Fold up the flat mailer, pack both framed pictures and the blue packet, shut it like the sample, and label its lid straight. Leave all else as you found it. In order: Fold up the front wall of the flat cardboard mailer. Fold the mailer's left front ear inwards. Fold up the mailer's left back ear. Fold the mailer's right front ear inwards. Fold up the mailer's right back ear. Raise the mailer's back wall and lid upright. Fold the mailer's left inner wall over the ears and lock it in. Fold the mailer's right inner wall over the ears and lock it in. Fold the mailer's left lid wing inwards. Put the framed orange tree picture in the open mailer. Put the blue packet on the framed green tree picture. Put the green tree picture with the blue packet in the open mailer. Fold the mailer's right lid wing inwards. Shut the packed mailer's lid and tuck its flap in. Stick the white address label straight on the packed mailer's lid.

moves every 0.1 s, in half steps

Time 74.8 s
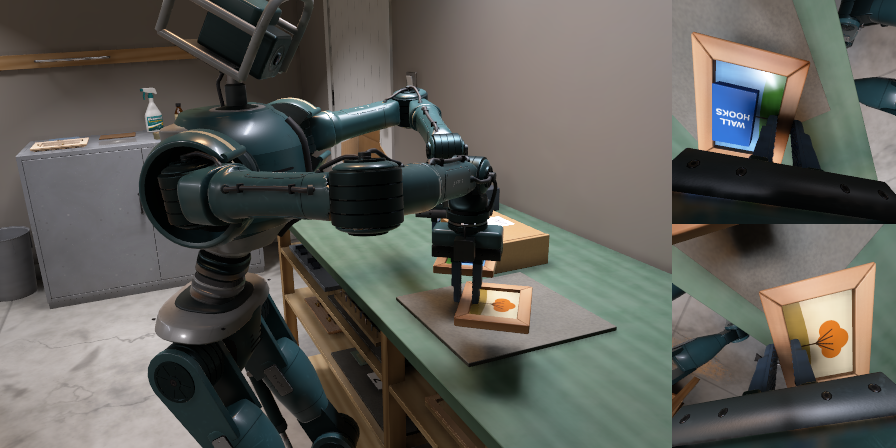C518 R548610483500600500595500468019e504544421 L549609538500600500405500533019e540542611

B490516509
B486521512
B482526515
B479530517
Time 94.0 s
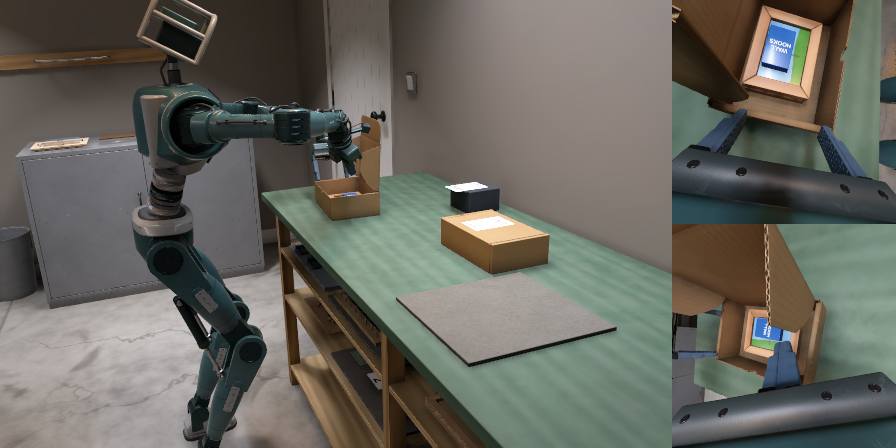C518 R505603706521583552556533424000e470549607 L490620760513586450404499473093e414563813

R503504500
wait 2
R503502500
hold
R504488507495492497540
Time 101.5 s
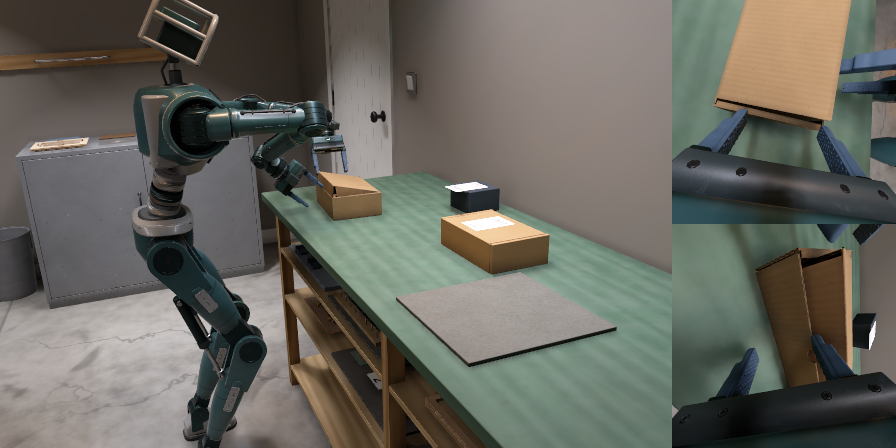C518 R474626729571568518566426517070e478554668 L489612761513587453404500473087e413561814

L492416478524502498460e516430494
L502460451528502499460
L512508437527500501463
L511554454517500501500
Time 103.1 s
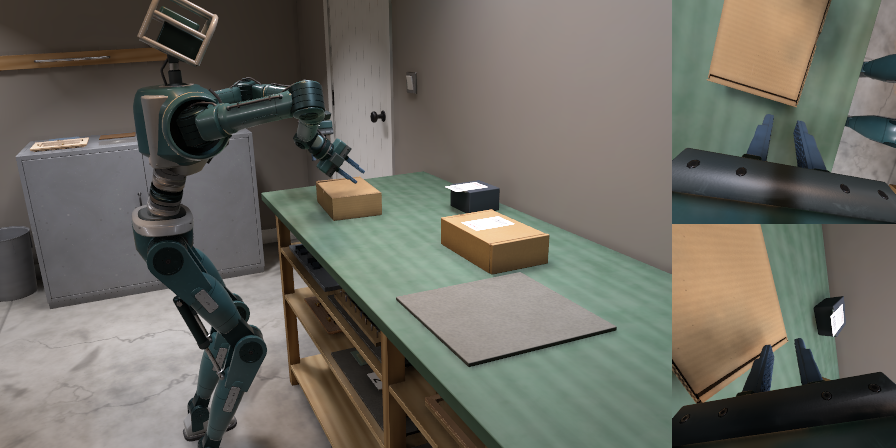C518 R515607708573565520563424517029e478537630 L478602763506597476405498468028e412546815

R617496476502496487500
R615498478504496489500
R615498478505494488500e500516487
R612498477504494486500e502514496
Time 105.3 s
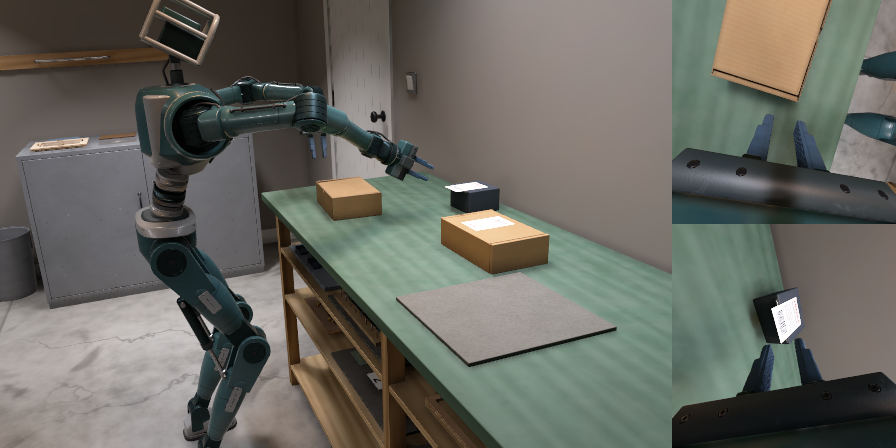C518 R566605700582550529547413517029e480545629 L480601765506597477405498467028e413545817

B531500500
B523500500
hold
L493496498
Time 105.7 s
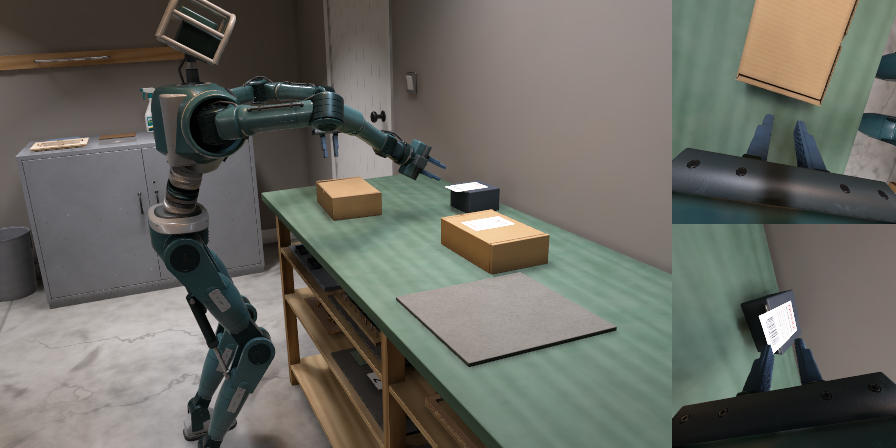C518 R575606703582550529547413517029e490545632 L488601768506597477405498467028e422545820

hold
hold
hold
hold
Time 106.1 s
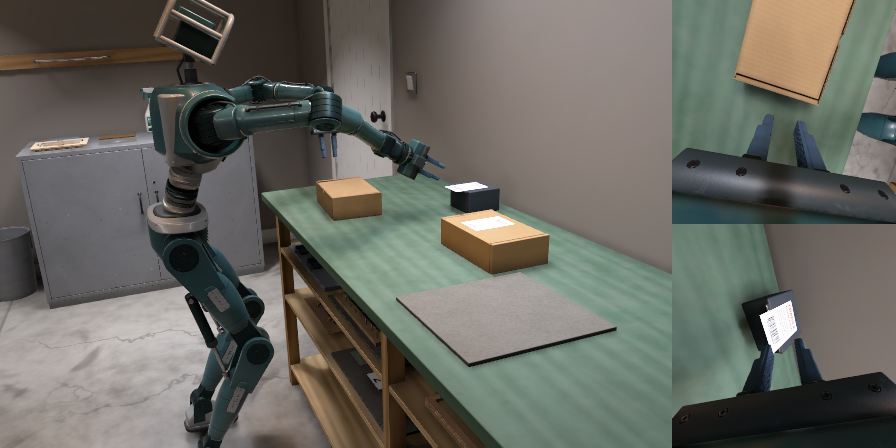C518 R574606703582550529547413517029e489545632 L488601768506597477405498468028e421545820

hold
R511522504502500493500
R522544507505500485500
R526554509506500482500
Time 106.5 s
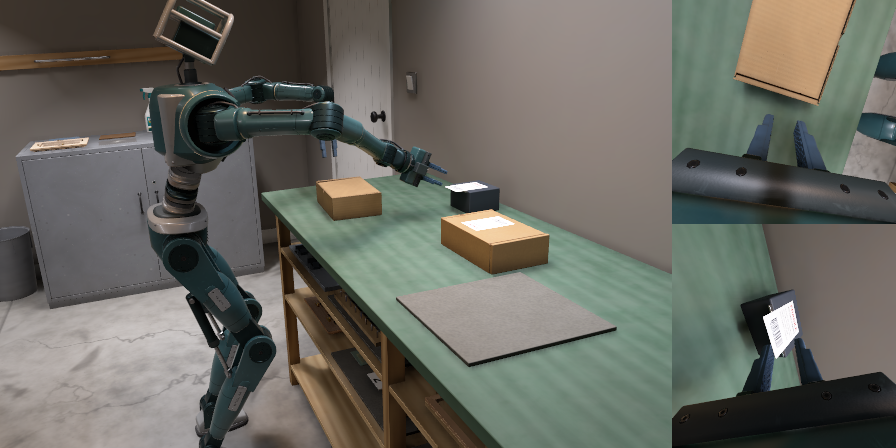C518 R577612704585543530541410514029e490551633 L488601768506597477405498467028e421545820

R529546509506500482500
R535536513506500482500
R540526513507500484500
R530512511
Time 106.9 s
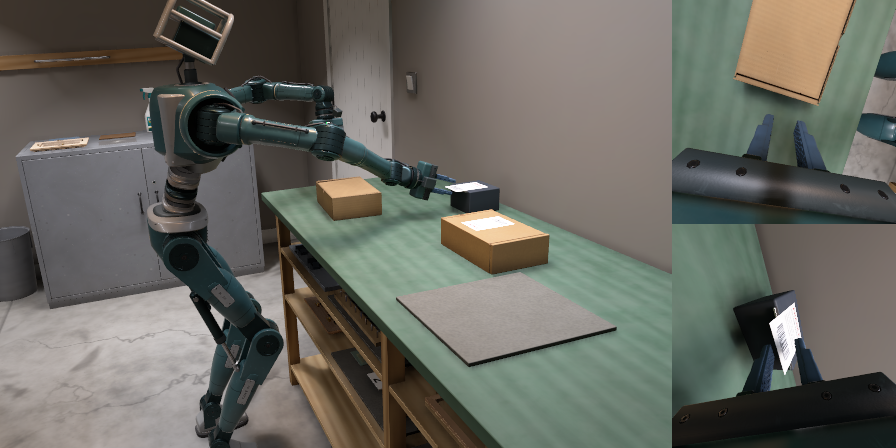C518 R585619706589532532530405510029e490566639 L488601768506597477405498467028e421545820

R515496505
hold
R500496500499500498500
R500500500
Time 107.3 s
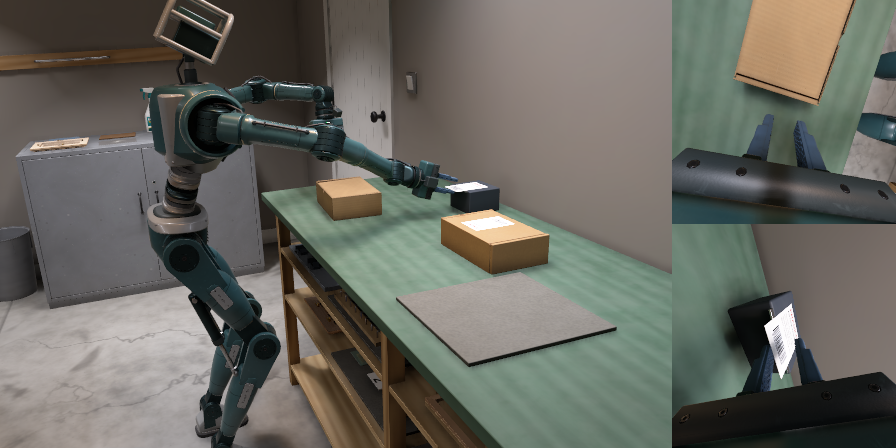C518 R586618707590531532529405511029e490567641 L488601768506597477405498467028e421545820

R500500500500500500471
hold
hold
hold
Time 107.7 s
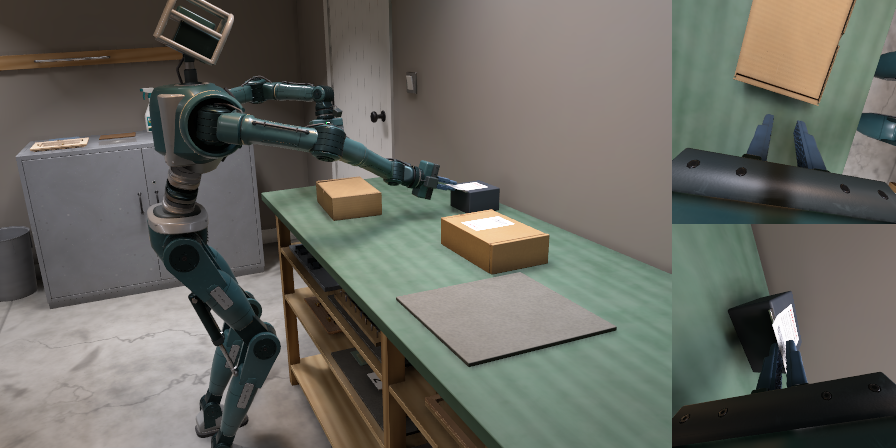C518 R586618707590531532529405510003e490567641 L488601768506597477405498467028e421545820

hold
hold
hold
hold
R500498500
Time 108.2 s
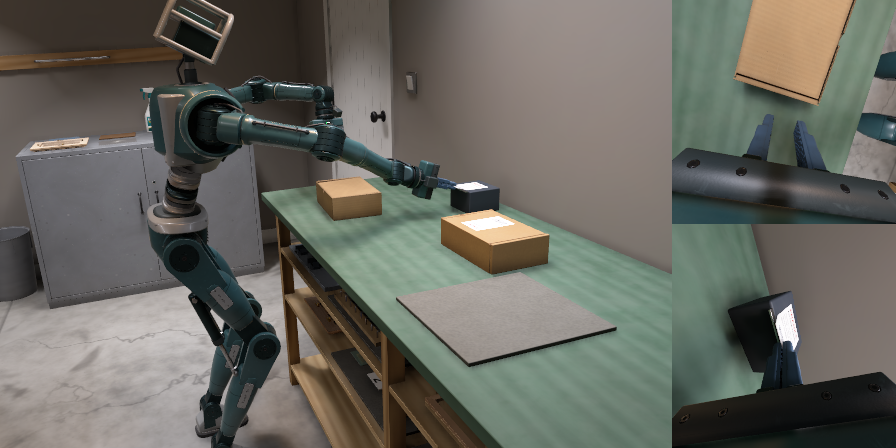C518 R586618707590531532529405510000e490567641 L488601768506597477405498467028e421545820

R500482500
R496460498
R476436494e501448465
R457422487500502500500e497430450
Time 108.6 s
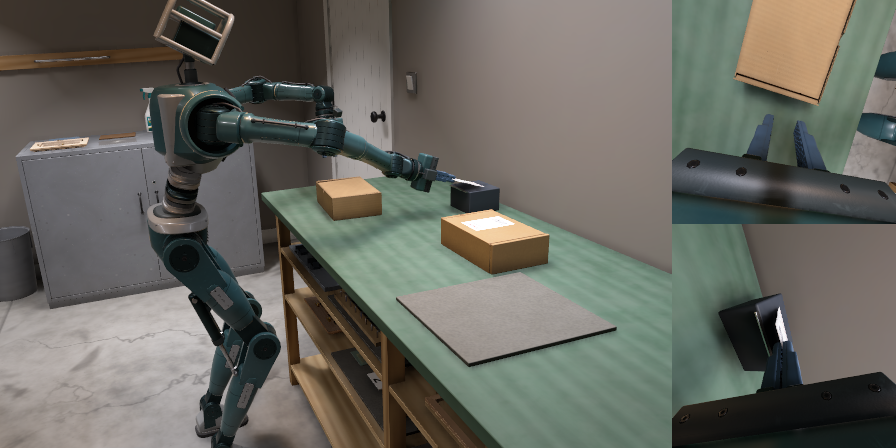C518 R585612706590531532529405510000e490560637 L488601768506597477405498467028e421545820

R437426491500502503500
R422442501500502503500
R411466516500504503500
R407486527
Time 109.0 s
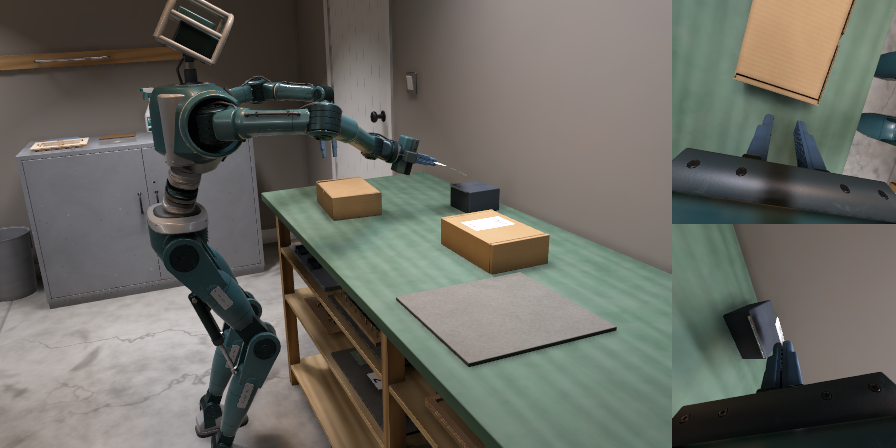C518 R568597706590532530531405510000e488550627 L488601768506597477405498467028e421545820

R405498531498502501500e499490498
R402502534498504501500e503494510
R402502534500504503500e506496519
R401502535
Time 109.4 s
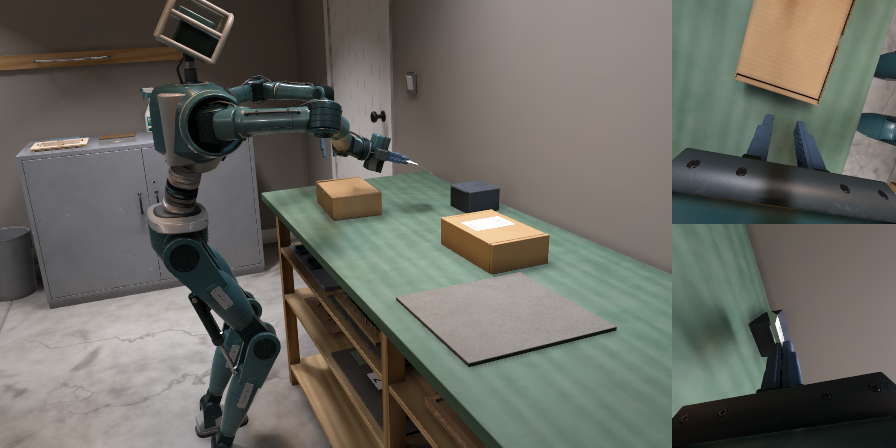C518 R547597713590534528532406510000e488548629 L488601768506597477405498467028e421545820

R402504534498502501500
R405502534500504503500
R402504534500504503500e512504551
R402502534
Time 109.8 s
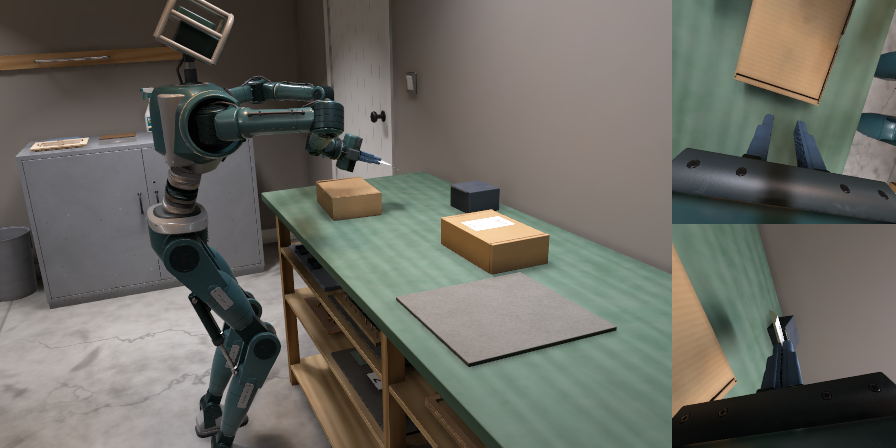C518 R525597720590535526534407509000e490550637 L488601768506597477405498467028e421545820

R404502532498502501500
R404504532500504503500
R405502534500504503500e502520580
R411502532e498514581
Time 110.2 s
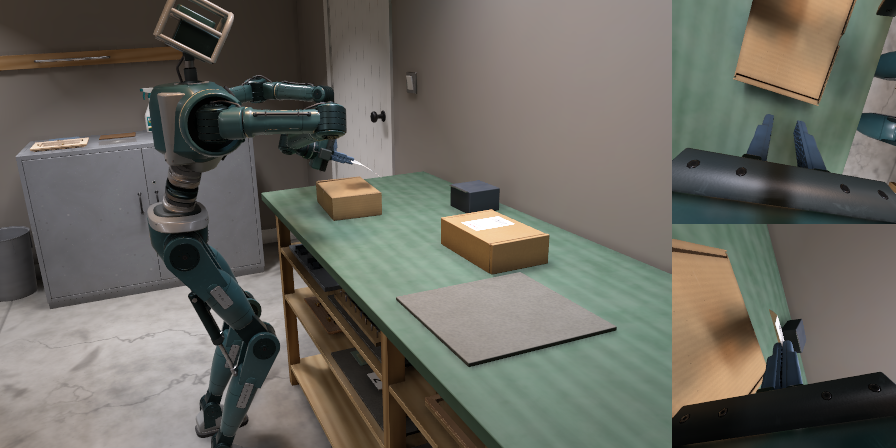C518 R504598727590537524536407509000e492554652 L488601768506597477405498468028e421545820

R446500517e495512552
hold
R500500500
hold
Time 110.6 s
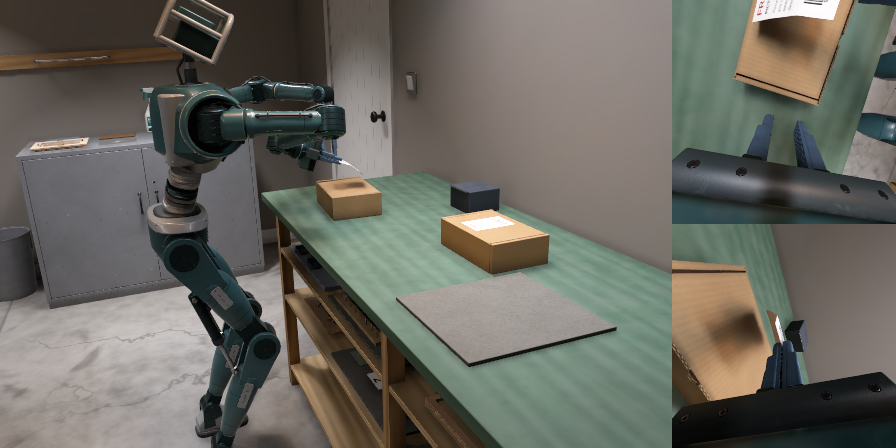C518 R497598729590537523536407509000e491555659 L488601768506597477405498468028e421545820

hold
hold
R502500499
R500500497
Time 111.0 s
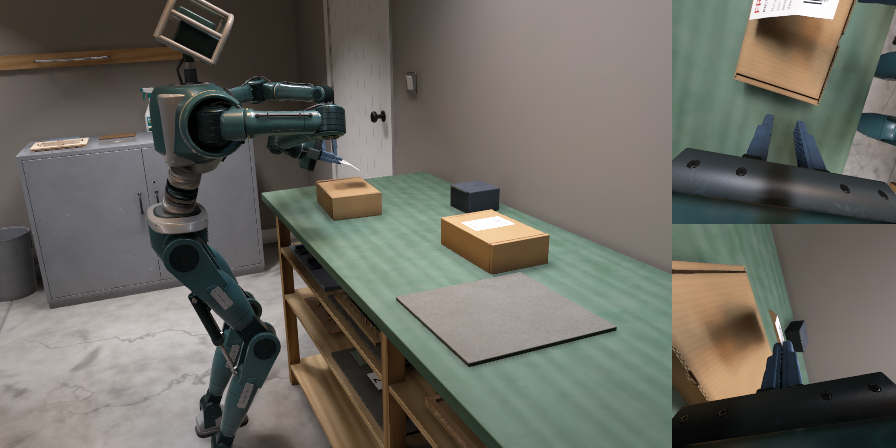C518 R497597729590537523536407509000e491555658 L488601768506597477405498467028e421545820

R500500497
hold
hold
hold
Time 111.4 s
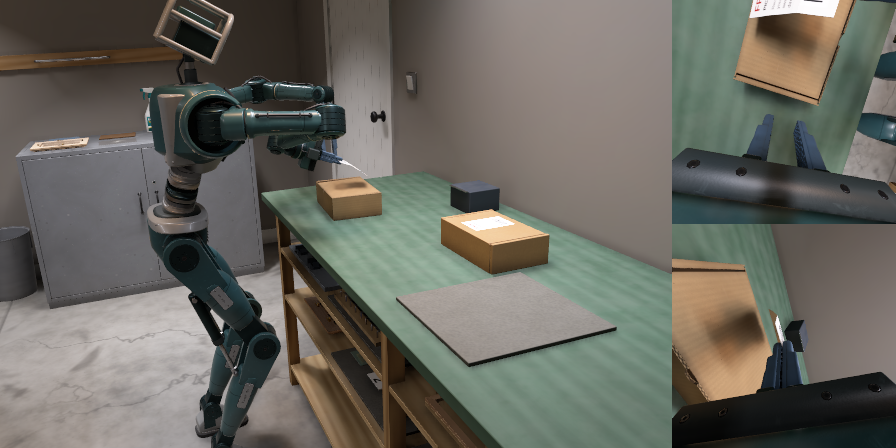C518 R497597729590537523536407509000e491555658 L488601768506597477405498467028e421545820

R490532501498502501500 L520510462500502500500
R480564498498502504500 L540520426500504497500
R478568495496502511500 L548524409500506497500
R478556495496502517500 L548522411500506497500e562506434
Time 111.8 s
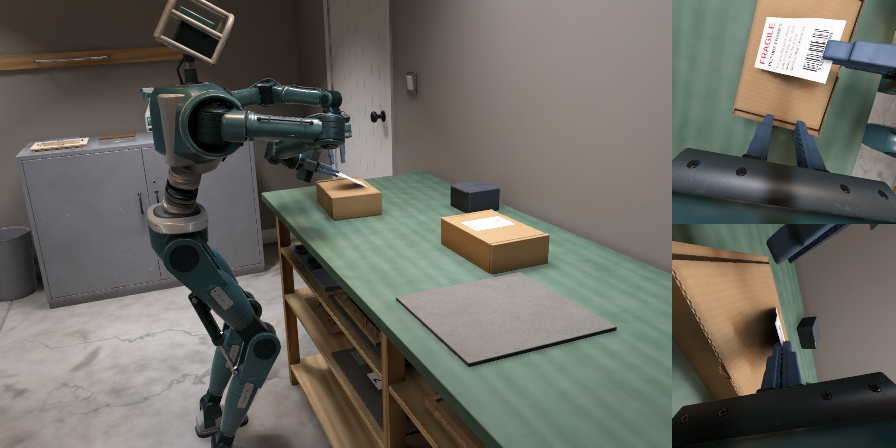C518 R493609728588543521541409511000e490562661 L496605753506597477404499471028e431547812

R482548497496500520500e497520497 L546522413500506497500
R490542498497500521500e499512490 L545526414500506497500
R499524498498500513500e501504492 L537544429500504497500
R500508500498500504514 L527562448500504497500
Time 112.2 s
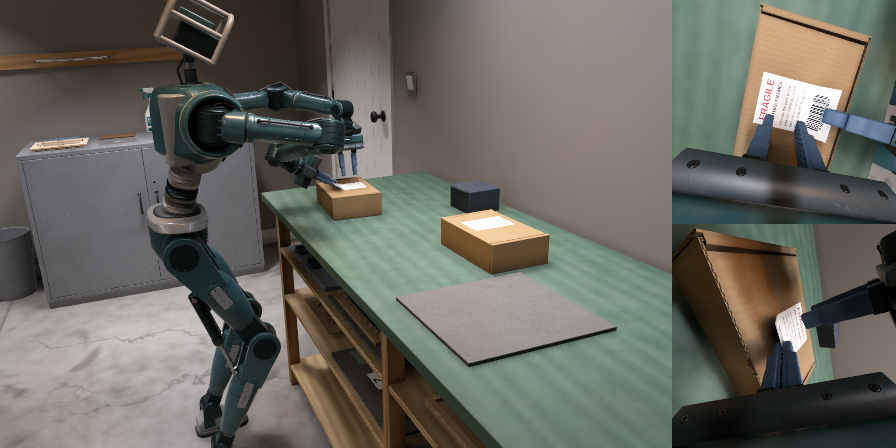C518 R491616728583553520551415513000e490565660 L505613736507597477403500474028e442550796

L515556474
L505540493
L501520502500500497500
R497500500
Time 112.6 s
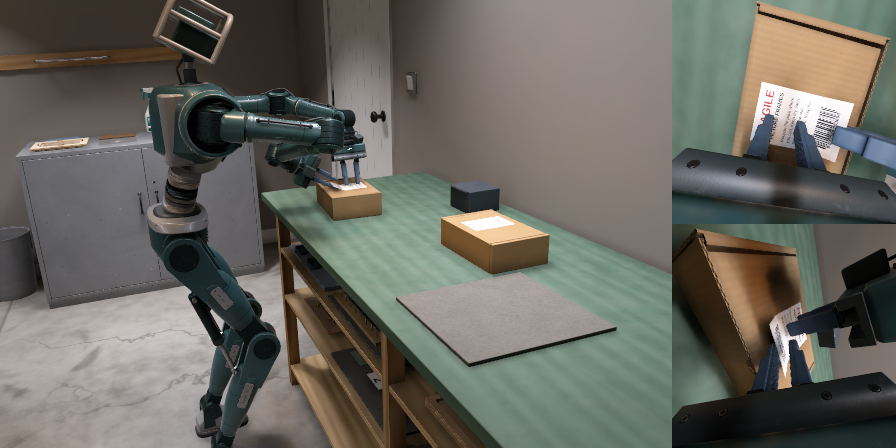C518 R491616728583552520551415513014e490565660 L506619734508597477403502475028e444554792

R496498498
R489492496
R469478492
R454464487500500503500 L498508501
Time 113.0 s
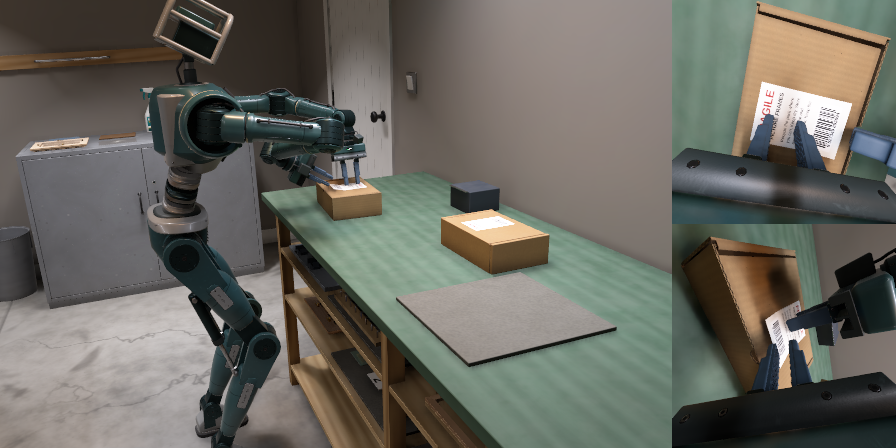C518 R486612726583553520551415513014e490565661 L506619734508597477403502475028e444554793

R467454468502502514500 L498490501
R493452448501506526540e510454441 L493472501
R514460433499510530540e511430414 L461470491500500497500
R522474428500510531540e501440391 L432488485
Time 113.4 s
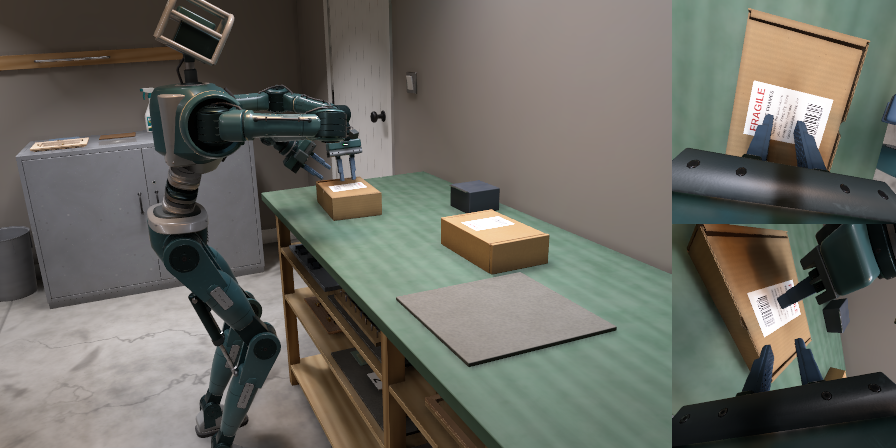C518 R485603715572567516567426510033e492556650 L500615733509597477403503475028e443552795

R527482424500508531540e488462376 L447512487
R530482424502508530532 L482522494
R530484424502508530500 L497530500500500500500
R527484430501508528500 L500526500
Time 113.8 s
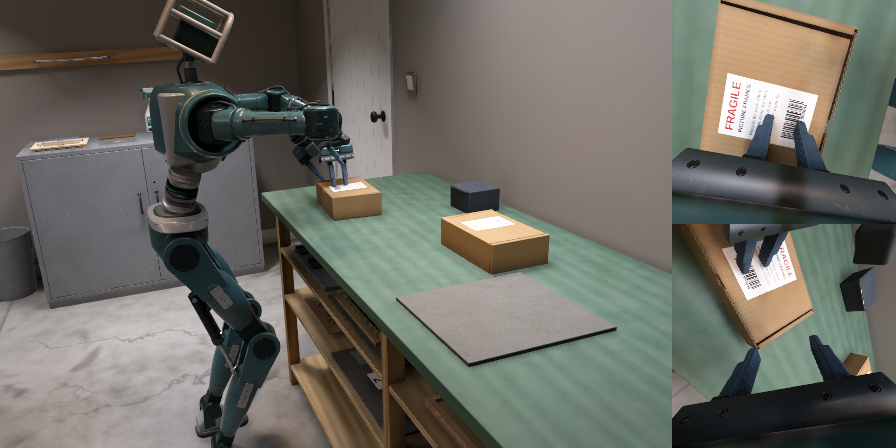C518 R491600698556582514582443505069e486550622 L496619732509597477403504475028e441552798

R516488457500506518500 L500516500
R507496486 L500510500
L500492500
L500468503
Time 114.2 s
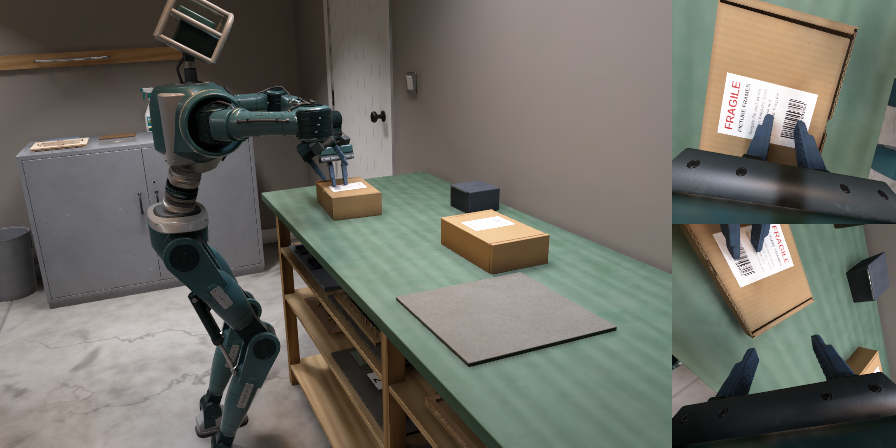C518 R493599695551585512585448503070e483549614 L496618732509597477403503475028e441553798

R500500500 L494438518
L486426539500500500540e475458535
L479438565500500500540e464460547
L473458582501500502540
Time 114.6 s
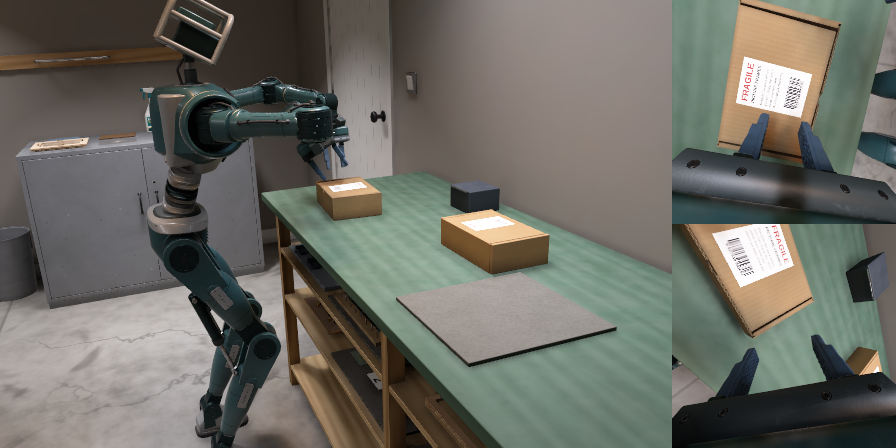C518 R493599694552585512585448503070e483550614 L492604742509597477403504475044e436545805

L468464588
L469468584500500500500
L482480553
L493494516
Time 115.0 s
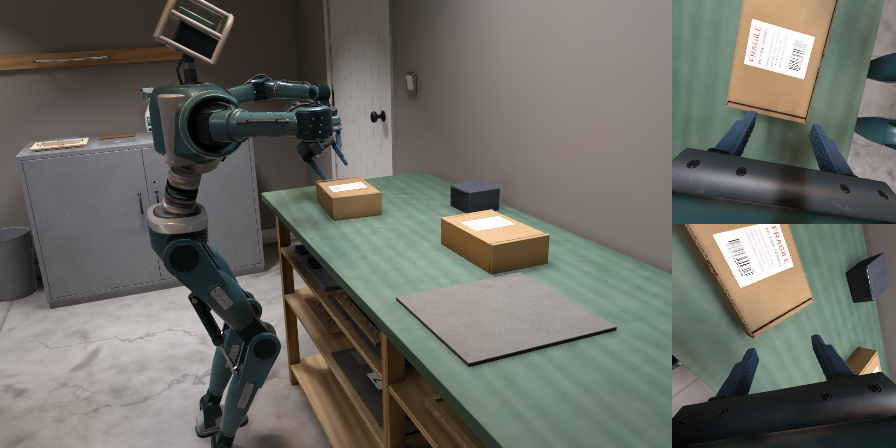C518 R493599695552585512585448503070e483549614 L487599756510597477403504475070e425543817

hold
hold
hold
hold
L502502499
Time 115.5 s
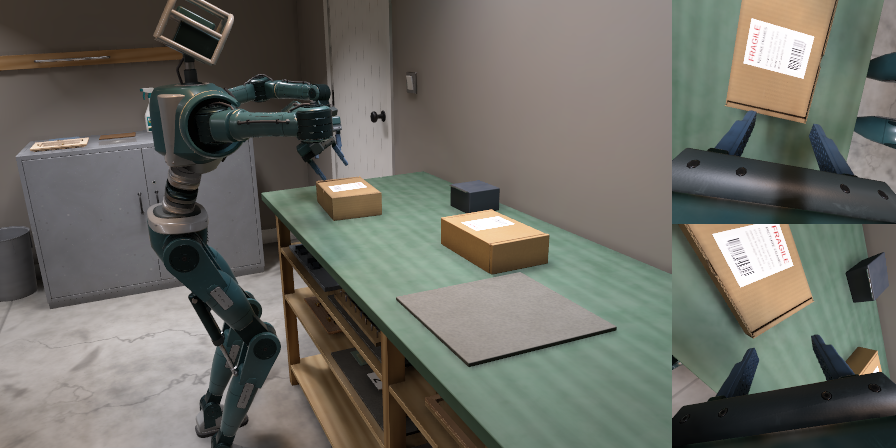C518 R493599694552585512585448503070e483549615 L487599756509597477403503475070e425543817

hold
L502500499
hold
hold
